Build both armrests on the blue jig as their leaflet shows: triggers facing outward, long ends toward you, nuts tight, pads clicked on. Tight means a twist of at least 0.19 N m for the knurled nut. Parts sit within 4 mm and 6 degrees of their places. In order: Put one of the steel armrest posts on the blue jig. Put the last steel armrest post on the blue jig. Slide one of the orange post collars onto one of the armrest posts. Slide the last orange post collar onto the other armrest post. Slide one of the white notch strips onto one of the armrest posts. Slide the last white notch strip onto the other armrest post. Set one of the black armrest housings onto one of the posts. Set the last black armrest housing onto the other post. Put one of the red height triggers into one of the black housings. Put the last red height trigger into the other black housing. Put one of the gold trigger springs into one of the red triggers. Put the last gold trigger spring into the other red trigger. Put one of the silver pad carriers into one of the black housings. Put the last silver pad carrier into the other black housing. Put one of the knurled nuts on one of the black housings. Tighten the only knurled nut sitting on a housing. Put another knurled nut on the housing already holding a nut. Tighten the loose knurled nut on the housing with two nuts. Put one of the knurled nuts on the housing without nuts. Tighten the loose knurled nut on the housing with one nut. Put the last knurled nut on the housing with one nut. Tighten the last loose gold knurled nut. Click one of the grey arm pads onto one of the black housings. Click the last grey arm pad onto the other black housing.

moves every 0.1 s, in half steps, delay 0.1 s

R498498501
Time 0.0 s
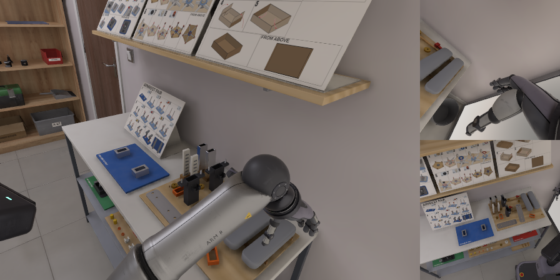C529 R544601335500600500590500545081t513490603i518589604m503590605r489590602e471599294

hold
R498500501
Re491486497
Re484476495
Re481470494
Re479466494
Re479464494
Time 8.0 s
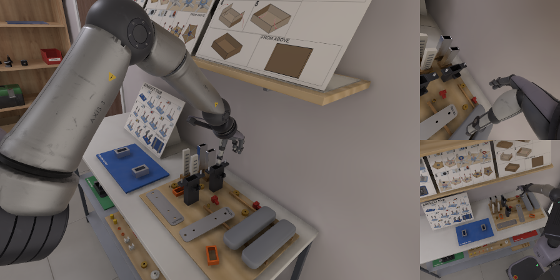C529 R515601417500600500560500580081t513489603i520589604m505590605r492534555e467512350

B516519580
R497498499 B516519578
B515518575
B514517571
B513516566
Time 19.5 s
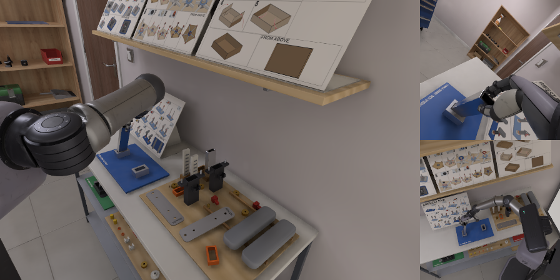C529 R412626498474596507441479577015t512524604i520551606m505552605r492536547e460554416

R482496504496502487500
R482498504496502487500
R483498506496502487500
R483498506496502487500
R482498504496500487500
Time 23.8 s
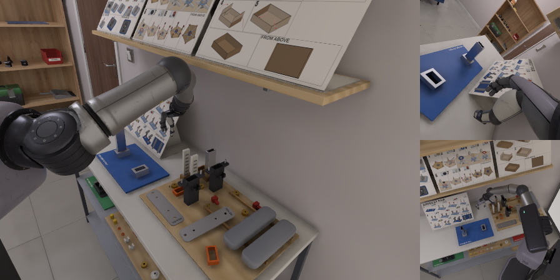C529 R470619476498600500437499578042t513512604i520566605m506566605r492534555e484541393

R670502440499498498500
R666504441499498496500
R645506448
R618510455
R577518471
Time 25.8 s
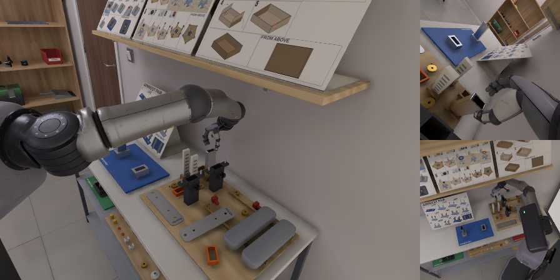C529 R510624462500600500436500577041t513512604i520566605m506566605r492534555e492553387

R498536501t500505500i500496500
R498542501t500504500i500496500m500495500
R497536499t500504500i500496500m500495500
R497526499t500504500i500496500m500495500
R497514499t500504500i500496500m500495500
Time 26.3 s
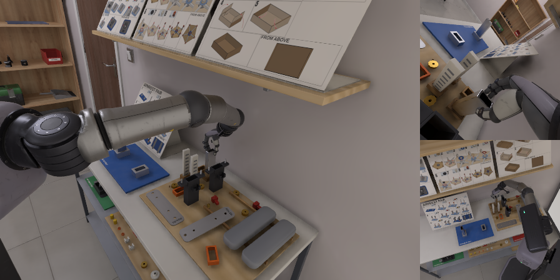C529 R510631463500600500435500576027t513519604i520559605m506557605r492534555e492558389

Rt500504500i500496500m500495500
Rt500504500i500496500m500495500
Rt500504500i500496500m500495500
Rt500502500i500496500m499500500
Rt500499500i500496501m500501500
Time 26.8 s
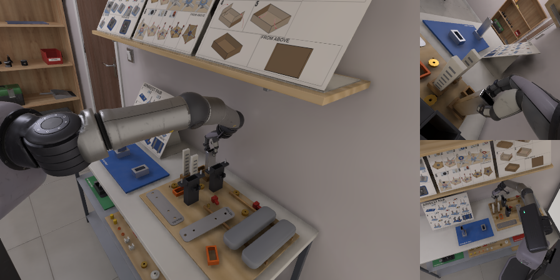C529 R510632463500600500435500576018t513522605i520553605m505553606r492534555e492558389

Ri500498501
Rt500510498i500498499m500495498
Rt501519495i499495497m499491497r500500498
Rt502524492i499491496m499489496
R497494499t502521492m499489495r500500497
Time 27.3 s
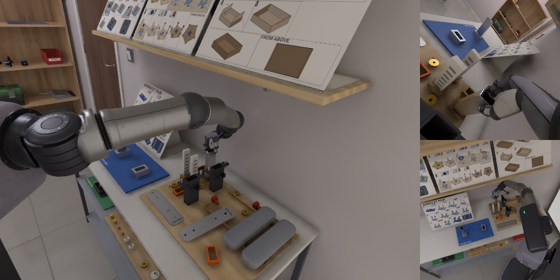C529 R510632463500600500435500576015t513525604i520553605m505552605r492534554e492558389

R497476499i499489496m500488495
R497456499i498489496r500500498
R496438499r500500498
R489430504
R462440519r500500498
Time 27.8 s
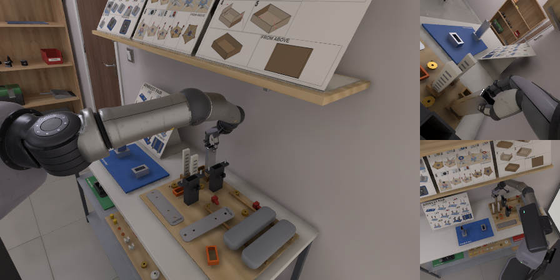C529 R509624463500600500435500576015t513525604i520552605m506552605r492534551e492554387

R432452535
R393464546501500504500r500500498
R364470547504498511500
R344476524509498520500
R335482498511498526500r500501499
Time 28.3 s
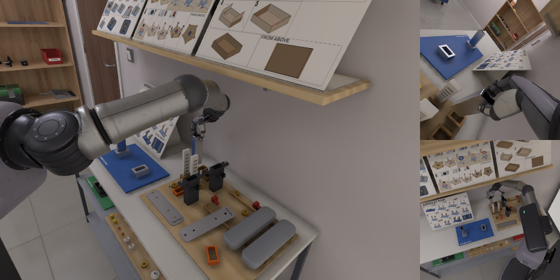C529 R489618471496600502435496576015t513525604i520552605m506552605r492534548e489546389

R331488472511500528500
R330492457511500526500
R330498451509500522500
R337502453508498516500r500501499
R360508460504498513500
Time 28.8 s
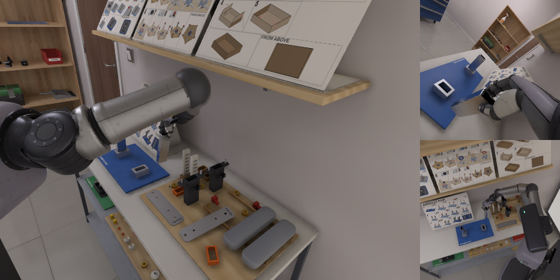C529 R456618465480598508437481575015t513525604i520552605m506552605r492535548e492542383

R391514471
R432522480
R465528488
R485522494
R493512498
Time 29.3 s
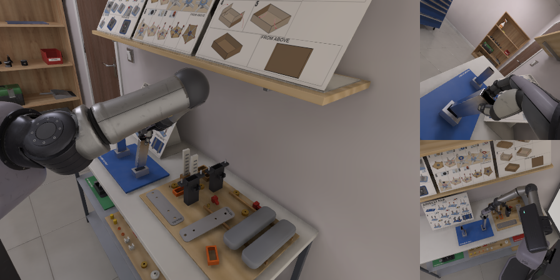C529 R442623461476597509437478574015t513525604i520552605m506552605r492536547e491544384

hold
hold
hold
hold
R499498498501498504500
R501500497503498508500
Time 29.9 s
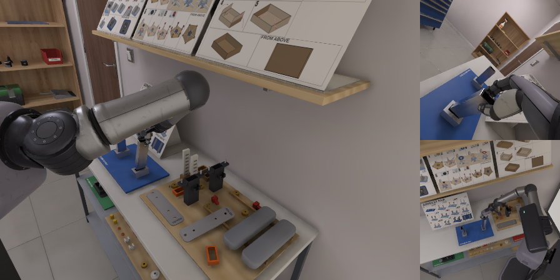C529 R442623461476597509437478574015t513525604i520552605m506552605r492536547e492545385

R501504497
R499508498
R497510499
R497510499
R501506497
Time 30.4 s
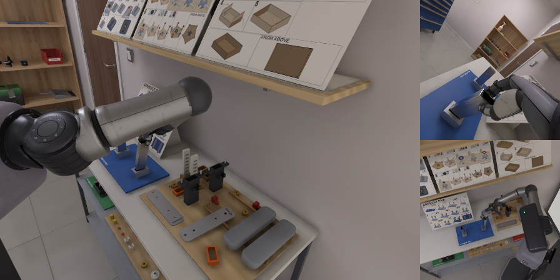C529 R442625461473596510437475574015t513525604i519552605m506552605r492536547e493548384

R504502499
R508500497
hold
R500498500499500496500
R492498503497500492500
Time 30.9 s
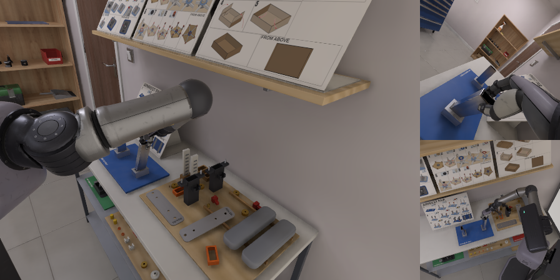C529 R443626461473596510437475574015t513525604i519552605m506552605r492536547e493549384

R485496505496500489500
R483498506496500487500
R482498504496502487500
R482498504496502487500
R482498504496502487500
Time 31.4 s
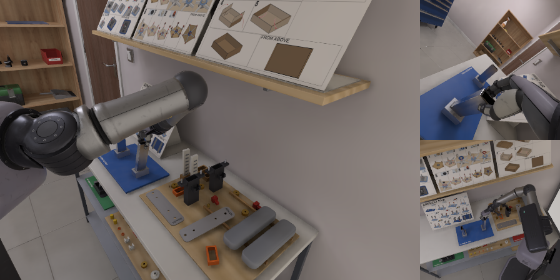C529 R441626462480598507436481574015t513525604i519552605m506552605r492536547e489543388

R482498504496500487500
R480498504496500487500
R483500506496500489500
R482500504496500489500
R482502504494500489500
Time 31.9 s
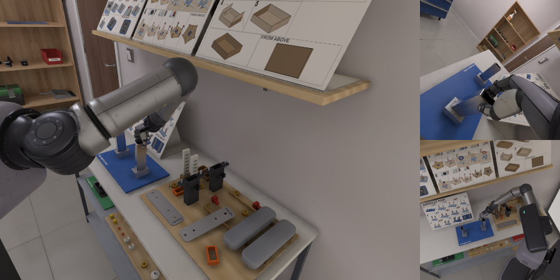C529 R438627463489599505435489575015t513525604i519552605m506552605r492536547e482538394

R482502504496500489500
R481500506496500489500t503520493m499488494
R484502503497500491500
R488504502
R492508501
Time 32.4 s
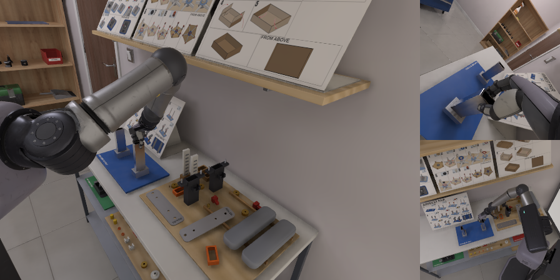C529 R435628464496600501434496575015t514525604i519552605m506552605r492536547e476534398

R496510499
R496512499
R497512499
R497512499
R497512499
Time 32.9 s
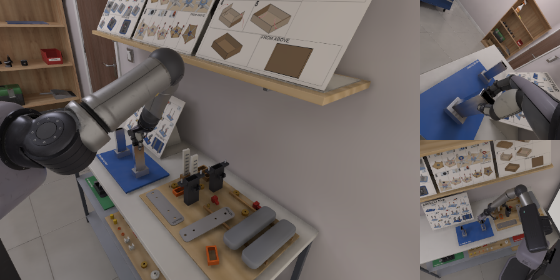C529 R435630464496600501434497575015t514525604i519552605m506551605r492536547e476536399

R497510499
R497508499
hold
Rt501520493
hold
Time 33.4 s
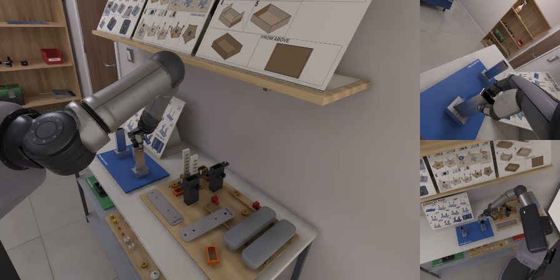C529 R435632465496600501434497575015t514525604i519552605m506551605r492536547e476537400

R498498501
R497498499
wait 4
Rt500515495i499493497m499491496
R497498499t500505499i500497499m499497499
Rt500499500i500501500m500501500
R499492498t500498500i500502500m500502500
R499472498t500497500i500504500m501503500
R497450499t500497500i500504500m500504500
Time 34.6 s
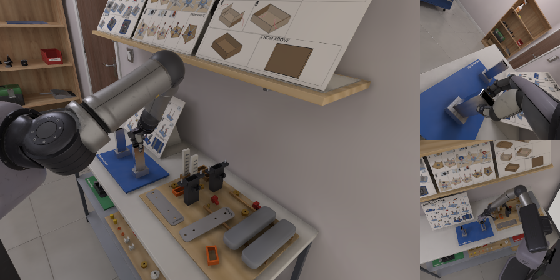C529 R435631464496600501434497575020t514522604i520554605m506554605r492536547e476536399

R497432499t500495500i500507500m500508500r500499504
R497430497t499496500
R497448497m499504500r500499504
Rr500499505
hold
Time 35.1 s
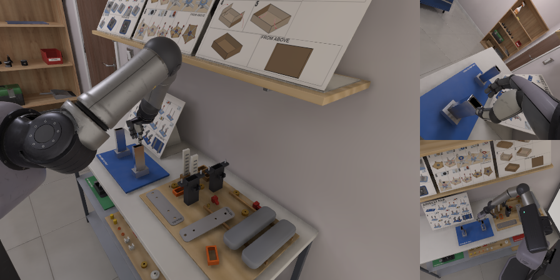C529 R435620464496600501434497575032t513517605i520561605m505561605r492534553e474528395

hold
Rr500500502
Rr500500501
hold
Rt500497501i500504502m500497498
Rt500489501i498513502m499486489
Rt500480500i496522500m499477474
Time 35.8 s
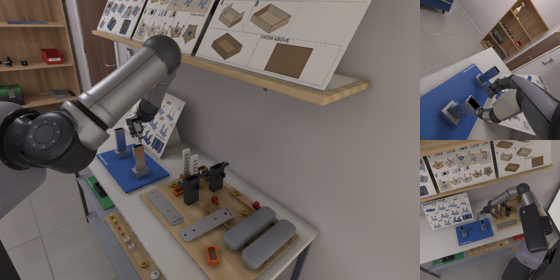C529 R435619464496600501434497575038t513510606i519570607m505552598r492534555e474528395

Rt500477498i495522497m500480467
Rt500483498i495515497m501489472
Rm501497485
Rm501499494
Rm500500496
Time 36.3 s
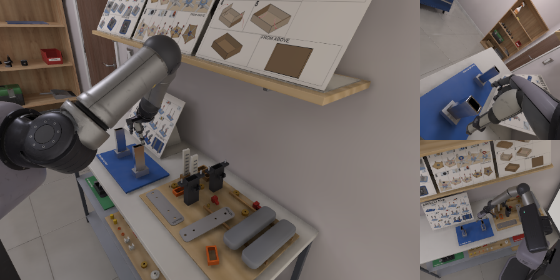C529 R435619464496600501434497575060t513490603i513589604m505536565r492534555e474528395

R499498498500502500500t500503501i499496501m500501497
R508504493500514500500t500512501i499488502
R518508486498528501500t500515501i500489501
R530514477497550503500t500512500i500489500
R539516472497568503500t500503500i500496500m500500499
R546518468497582505500t500501500i500498500m500500499
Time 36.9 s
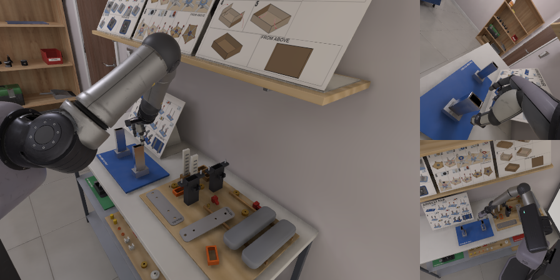C529 R438621462495600501448497586039t513505605i513575605m505537563r492534555e473525394

R550520467497590505500t500501500i500498500m500499500
R551522464498596507500m500500501
R553522463498598507500e474482504
R553526462500598506500e480492509
R552526460500596506500
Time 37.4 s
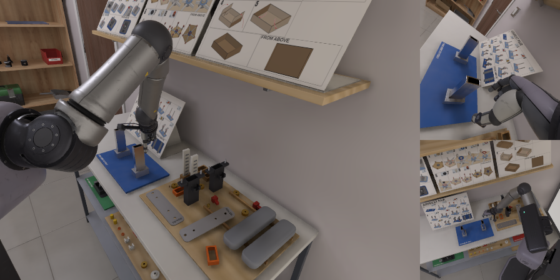C529 R448625456491600503508497600037t513505605i513573605m505537563r492534555e468520394

R551530458502596506500
R549530458502596506500
R548532459504596505500
R546534460504598505500
R544536460506598504500
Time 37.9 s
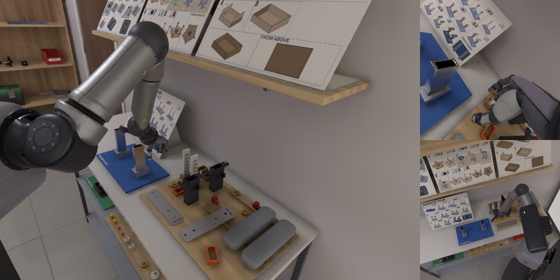C529 R459632447491599512573498568037t513506605i513573605m505537563r492534555e466523398

R542536463506598504500
R539536464508596504500
R537536465507596502500
R534536468507596502500
R532536468506596500500
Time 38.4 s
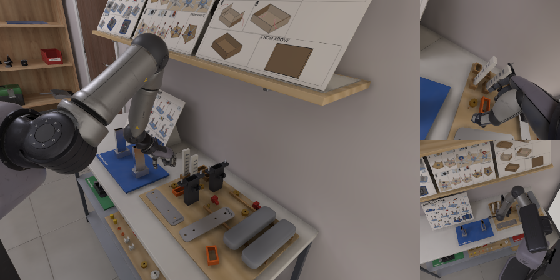C529 R467639441498598520599499515037t513506605i513573605m505537563r492534555e466531404

R530536471508598499500
R527536472508598499500
R525538475508596497500
R522538478508594497500
R517538482505584496500
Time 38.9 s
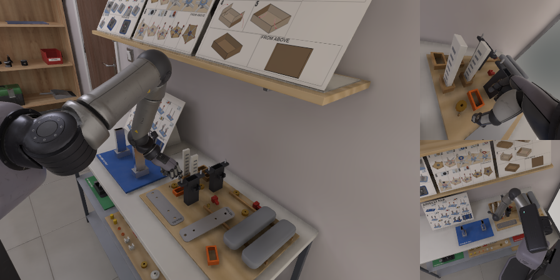C529 R474646436513597521587500451037t513506605i513573605m505537563r492534555e467541408

R512536485503572497500
R507536489503548497500
R503534495
R501526497
R499514498500504500500
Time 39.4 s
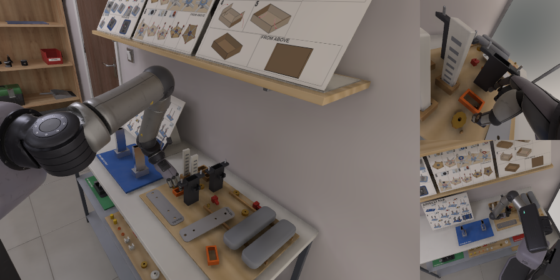C529 R477654434522596517561500421037t513506605i513573605m505537563r492534555e468550410

hold
hold
hold
R497508499t500502500i500496500
R497518499t500503500i500495500
